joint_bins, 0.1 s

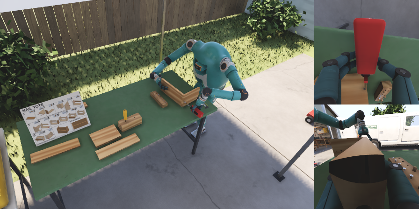R joints 49 39 -28 79 135 -66 -1, 499 -42 84, -6 100 -1, 100 6 -1, 11, tips 0 -15 144, 12 12 146, -12 13 146. L joints 45 78 -21 112 84 -82 -138, 468 328 71, 14 -19 -97, 99 8 13, 35, tips 0 26 145, 12 -26 146, -12 -26 146. Torso joints 424. Base. Camera 1545 1197 1359, -44 -58 -68, -83 56 5

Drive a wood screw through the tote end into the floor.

128 128 128 128 128 128 128 0 128 128 128 128 128 128 128 128 128 128 128 128 128 128 128 128 41 128 128 128 128 128 128 128 128 128 128 128 128 128
